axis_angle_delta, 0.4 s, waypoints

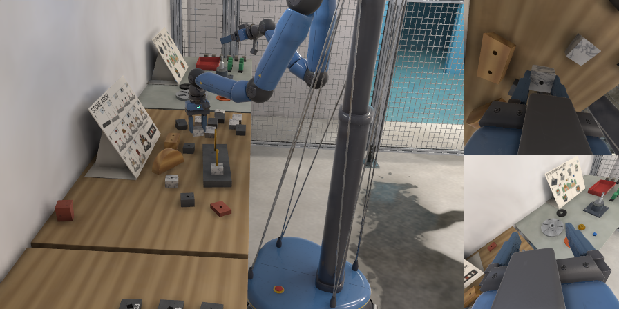R 509 -392 366, 86 -34 -37, -37 -93 0, 94. L 511 23 66, 0 0 -100, -82 -57 0, 43. Base. Camera -150 1674 796, 26 -86 -43, -95 -31 3

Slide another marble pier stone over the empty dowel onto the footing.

right position: -0.1 0.1 0.1
left position: -10.8 8.0 9.4; rotation: -0.01 -0.09 -1.00 13.0; gripper: 3.5
base: 0.0 0.0 0.0
